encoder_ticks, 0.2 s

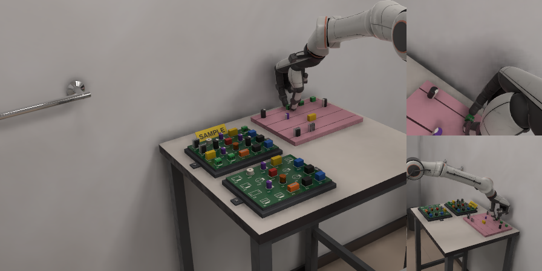R joints 14 40 68 9 40 -39, 847 -137 37, 5 1 -100, 100 3 5, 4, tips 21 48 177, 22 84 178, 9 62 105, -14 57 94, -30 56 85. Torso joints 348. Base. Camera -331 739 654, 81 -39 -44, -47 -88 -8
2213,2507,2819,2147,2507,1607,4,21,48,177,22,84,178,9,62,105,-14,57,94,-30,56,85,348,0,0,2048

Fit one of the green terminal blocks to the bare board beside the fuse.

2212,2507,2819,2147,2507,1607,0,21,54,177,22,80,178,9,62,105,-14,57,93,-30,56,85,348,0,0,2048
